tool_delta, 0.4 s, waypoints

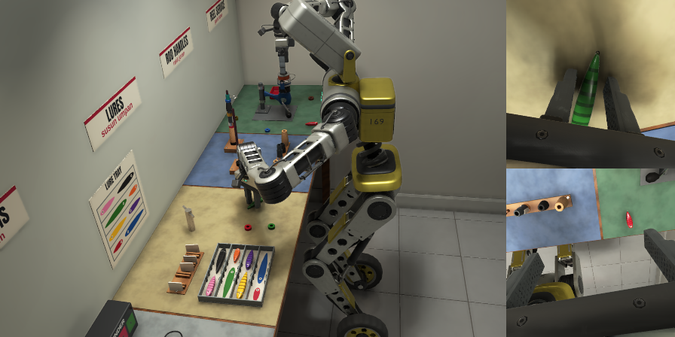R 57 704 1845, 0 100 0, 16 0 99, 110. L -97 1017 1368, 0 100 0, -71 0 71, 31. Base. Camera 1033, -5 54 84, 100 10 0

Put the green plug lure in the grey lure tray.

R500500500 L500500501500500500480 B500500500
